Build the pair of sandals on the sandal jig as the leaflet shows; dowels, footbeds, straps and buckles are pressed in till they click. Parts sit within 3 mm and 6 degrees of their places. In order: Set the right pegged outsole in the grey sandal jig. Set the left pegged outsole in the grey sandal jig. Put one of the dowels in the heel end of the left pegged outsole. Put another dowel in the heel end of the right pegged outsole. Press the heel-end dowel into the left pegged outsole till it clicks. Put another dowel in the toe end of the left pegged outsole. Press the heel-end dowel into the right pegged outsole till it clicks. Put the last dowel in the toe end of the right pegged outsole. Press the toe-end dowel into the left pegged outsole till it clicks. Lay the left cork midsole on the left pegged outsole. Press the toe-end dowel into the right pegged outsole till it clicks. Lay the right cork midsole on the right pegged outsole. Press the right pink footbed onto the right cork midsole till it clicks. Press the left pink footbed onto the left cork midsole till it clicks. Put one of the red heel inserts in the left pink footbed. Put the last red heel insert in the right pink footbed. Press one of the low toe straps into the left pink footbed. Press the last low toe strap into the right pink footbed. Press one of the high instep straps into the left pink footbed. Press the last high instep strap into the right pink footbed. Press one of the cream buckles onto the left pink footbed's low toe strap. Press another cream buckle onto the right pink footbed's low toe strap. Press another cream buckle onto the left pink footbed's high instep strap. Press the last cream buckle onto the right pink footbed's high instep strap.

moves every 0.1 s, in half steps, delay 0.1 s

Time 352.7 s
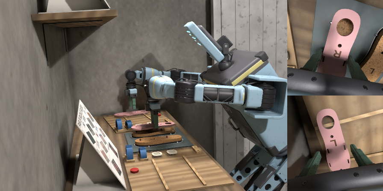C511 R475623787500600501528501404078e551577792 L508624676500600500517500401066e541566606

L500498500
hold
hold
R500510500 L500506500
R500522500 L500512500
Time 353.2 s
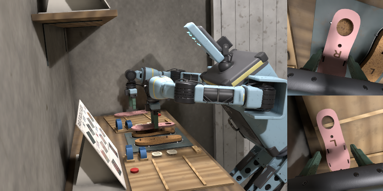C511 R475623787500600501528501404078e551577792 L508624676500600500517500401066e541566605

R500534500 L500514500
R500540500 L500512500
R500536500 L501512498
R500526500 L501512498
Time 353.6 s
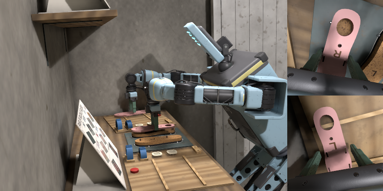C511 R475630787500600501528501404078e552580793 L508626676500600500517500401066e540568605

R500512500 L500512500
R500504500 L500510500
L500506500
hold
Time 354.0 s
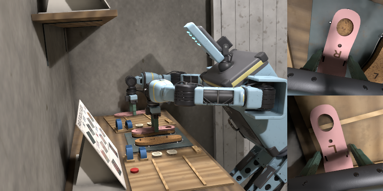C511 R475633787500600501528501404078e552580793 L508628676500600500517500401066e540569605

R500500500498500499479
hold
R500500500500500500500
hold
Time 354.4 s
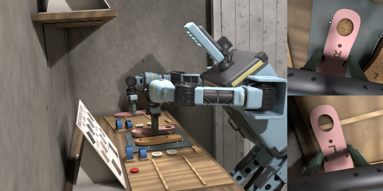C511 R475633787501600501528500404066e552580793 L508628676500600500517500401066e540569605

hold
hold
R499490497 L501516498
R501476491 L501526498
R505462477 L502534497
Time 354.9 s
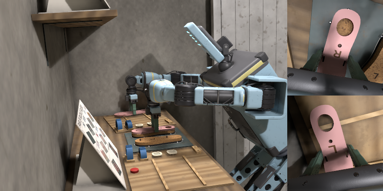C511 R475630786500600501528501404066e552580793 L508628676499600500517500401066e540569605

R510456459 L500540496
R514460436500502500500e501482503 L500540496
R518468415e500484500 L500538496
R520480404 L500528496
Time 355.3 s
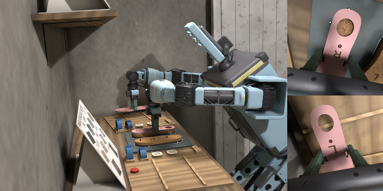C511 R479621773500600501527501404066e552577793 L508629676498600500517500401065e540569605

R522488398499502497500 L499518497
R522494405499504497500 L498510499
R520494416 L498504499
R517498440 L498502499
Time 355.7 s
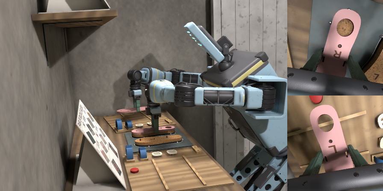C511 R483619755500600501525501403066e550577791 L508629676500600500517500401065e540569605

R509500463
R503500483
hold
R500500500499502502500
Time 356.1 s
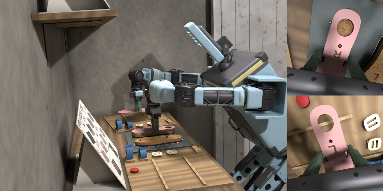C511 R485619748501600501525501403066e548577789 L508629676500600500517500401065e540570605

hold
R497500501500500500500
hold
R500500500
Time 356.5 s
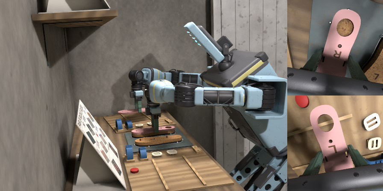C511 R485619748500600501524500403066e548577789 L508629676500600500517500401065e540570605

L500502500500500500512
hold
hold
hold
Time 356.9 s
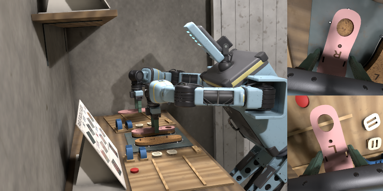C511 R485619748500600501524500403066e548577790 L508629676500600500517500401077e540570605

R501498498 L500498500
R502494489 L500486500
R505490477e493492493 L498472499500500500469
R513490454e485490486 L498452489
R518492431500502500500e481494481 L495438471
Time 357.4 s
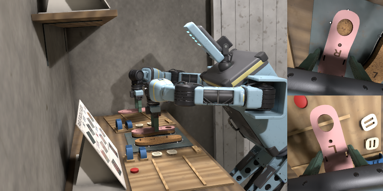C511 R486618744500600501524501403066e547576788 L508625675500600500517500401069e541567604

R523496411e472498470 L490442444
R526498403500502500500e467500463 L484458421e512474436
R526502398500504500500e464502456 L480480405e515484424
R526502398498504499500e463502453 L478492396
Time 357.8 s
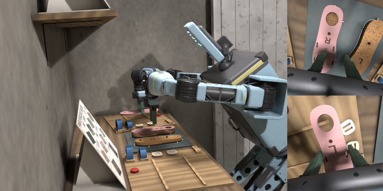C511 R490617728500600501523501403066e542576783 L505615665500600500517500401046e542562596

R526502398498504499500e462500448 L477500391498502499500
R526502398e462500440 L477504391
R526500398500504500500e462500433 L476504392
R526502398e464500430 L476504392
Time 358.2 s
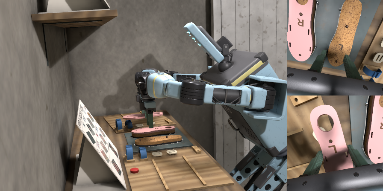C511 R496617703500600501520501402066e531576767 L499614639500600500516500401046e547562575

R525504400498504499500e468500430 L477506393
R525500400497504501500 L477504393
R528502399499504502500 L477504393500500500500
R526502398500504500500 L477502391
